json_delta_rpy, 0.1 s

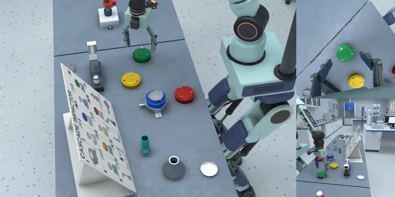R 419 -209 869, -1 0 -100, -87 49 1, 105. Base. Camera 552 1170 2068, -7 -66 -74, -99 15 -3

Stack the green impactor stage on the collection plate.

{"arm": {"position": {"x": 0.0, "y": -0.4, "z": -3.7}}}
